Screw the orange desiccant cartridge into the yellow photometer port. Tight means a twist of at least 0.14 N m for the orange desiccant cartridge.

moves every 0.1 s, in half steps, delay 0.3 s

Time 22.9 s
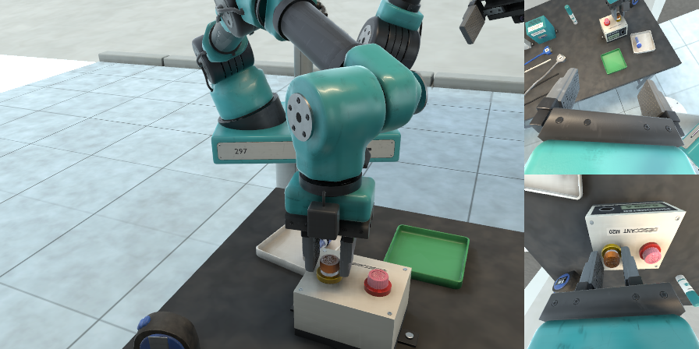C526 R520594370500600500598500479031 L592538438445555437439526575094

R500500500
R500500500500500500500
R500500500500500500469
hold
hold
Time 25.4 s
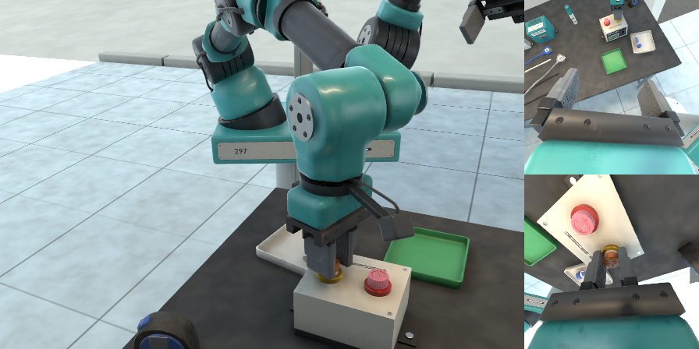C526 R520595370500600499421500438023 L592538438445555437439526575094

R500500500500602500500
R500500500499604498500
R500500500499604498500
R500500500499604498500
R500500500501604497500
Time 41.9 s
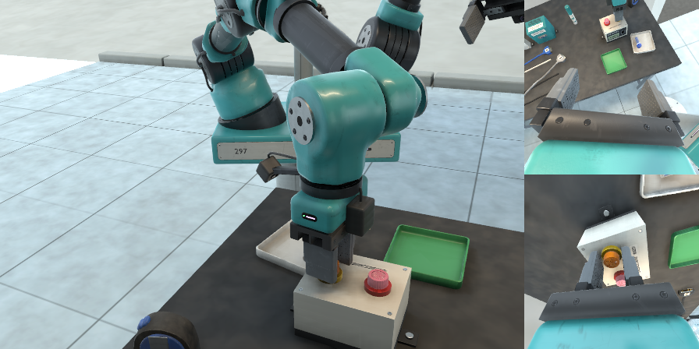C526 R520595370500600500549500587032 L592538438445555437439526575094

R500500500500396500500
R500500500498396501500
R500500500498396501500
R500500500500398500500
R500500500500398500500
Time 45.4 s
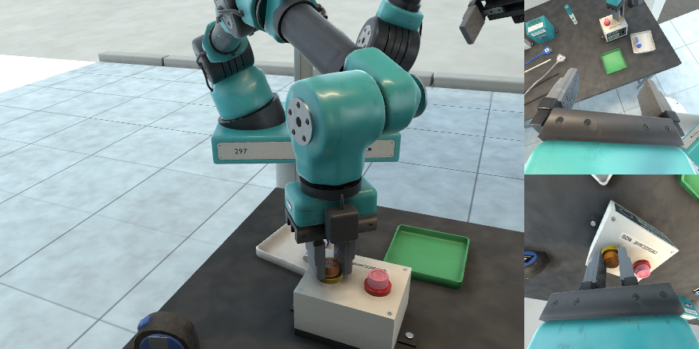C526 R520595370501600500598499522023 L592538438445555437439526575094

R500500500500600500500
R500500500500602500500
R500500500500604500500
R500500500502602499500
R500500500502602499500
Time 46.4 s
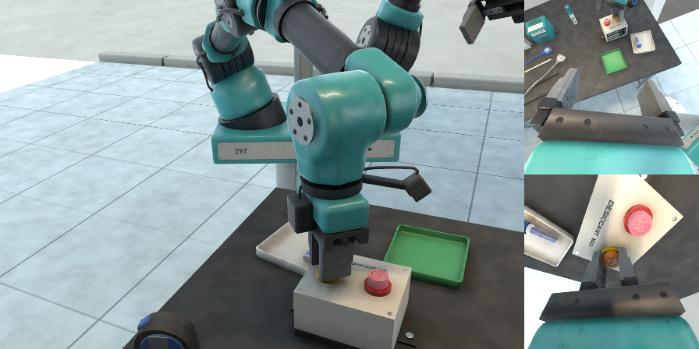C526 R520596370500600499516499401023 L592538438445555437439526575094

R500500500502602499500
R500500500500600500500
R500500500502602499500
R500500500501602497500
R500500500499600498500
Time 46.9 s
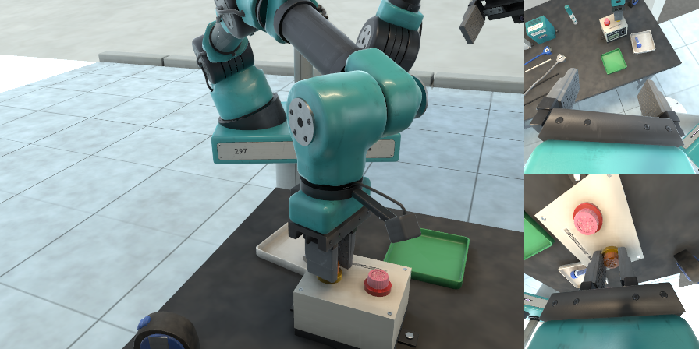C526 R520596370500600500427500431023 L592538438445555437439526575094

R500500500500602500500
R500500500501604497500
R500500500501602497500
R500500500500602500500
R500500500500594500500
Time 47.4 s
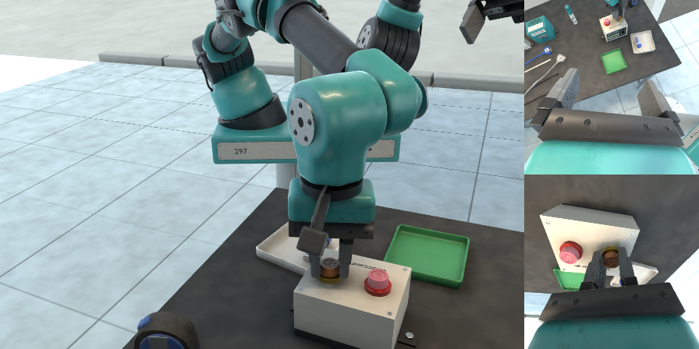C526 R520596370500600500402500521023 L592538438445555437439526575094

R500500500499570498500
R500500500499546498500
R500500500500538500500
R500500500500536500500
R500500500499536498500
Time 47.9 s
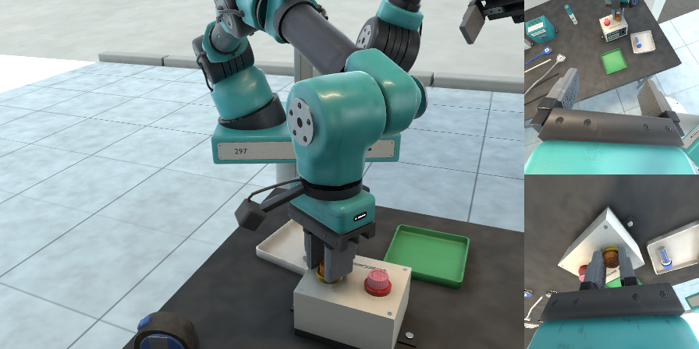C526 R520596370500600500448500585023 L592538438445555437439526575094

R500500500500534500500
R500500500500524500500
R500500500500494500500
hold
hold
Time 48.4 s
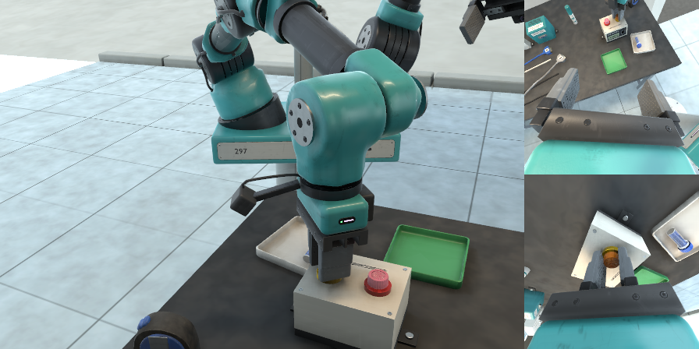C526 R520596370500600500478500597023 L592538438445555437439526575094

hold
hold
R500500500500498500517
hold
hold
hold
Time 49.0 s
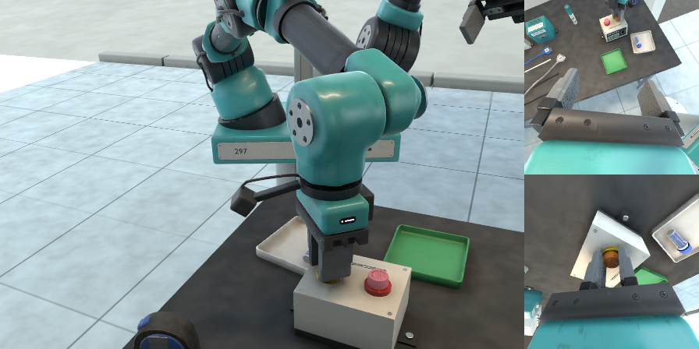C526 R520596370500600500474500596023 L592538438445555437439526575094

R500496500
R498480505
R498464510496498500500
R498458512484492498500
R496460512475490497500
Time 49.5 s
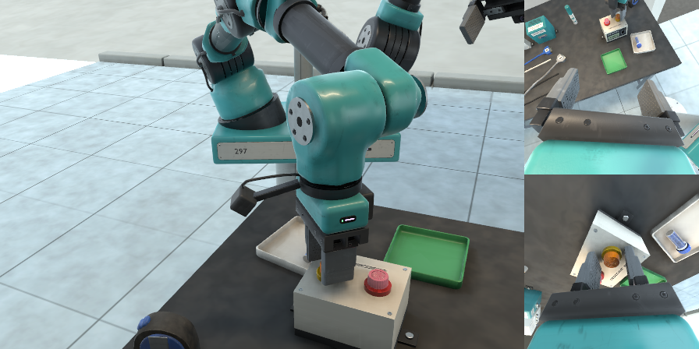C526 R520595370500600500473500596040 L592538438445555437439526575094

R495460513471488497500
R496466512471488497500
R495468515469488498500
R494470518469488498500
R493470520471488497500
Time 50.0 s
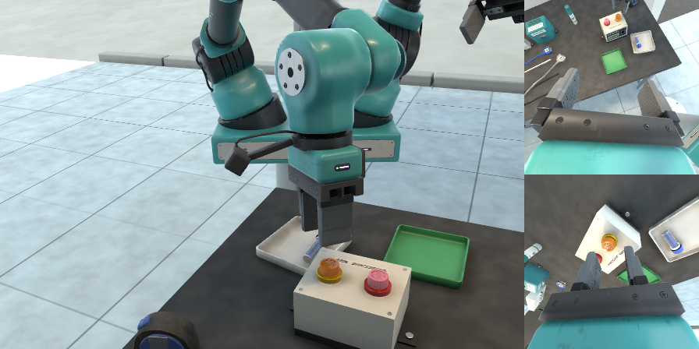C526 R519584373503598481465519592040 L592538438445555437439526575094

R496474521471488497500
R496476521472488496500
R495480519477490497500
R494484518484492498500
R496488517488494498500
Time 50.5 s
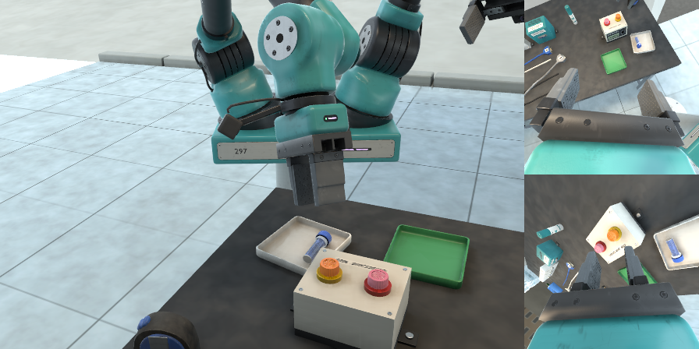C526 R518576378509589454456545578040 L592538438445555437439526575094

R497490514493496499500
R498494512497498499500
R499496507
hold
hold
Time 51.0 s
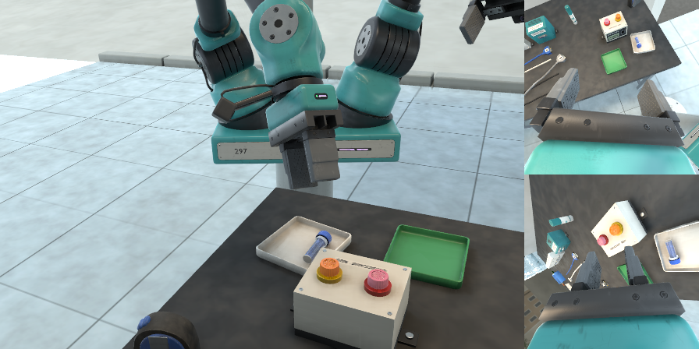C526 R517573383514582445453554569040 L592538438445555437439526575094

hold
hold
hold
hold
hold
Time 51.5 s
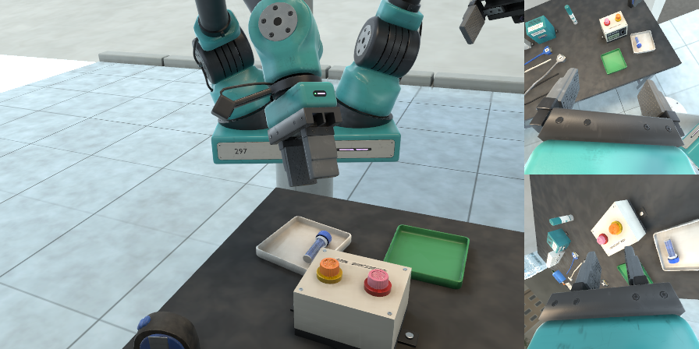C526 R517572384514582445453555569040 L592538438445555437439526575094

hold
hold
hold
hold
hold
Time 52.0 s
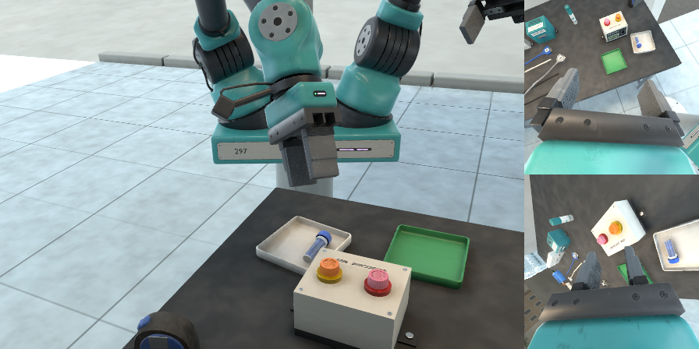C526 R517572384514582445453555569040 L592538438445555437439526575094

done
